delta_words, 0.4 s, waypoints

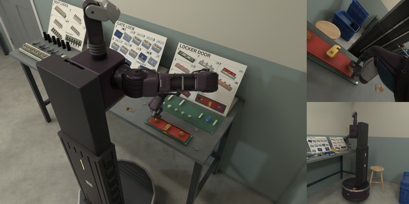R 21 945 903, 0 100 0, -64 0 -77, 8, tips 15 24 91, 15 51 92, 5 38 52, -8 35 47, -18 36 42. Base. Camera 1803, 0 68 73, 100 0 0

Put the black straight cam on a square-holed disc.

R left 13 down 11 near 1 ccw 2 close 8t500507497i501493497m500500501r500500500l500500500 B500500500
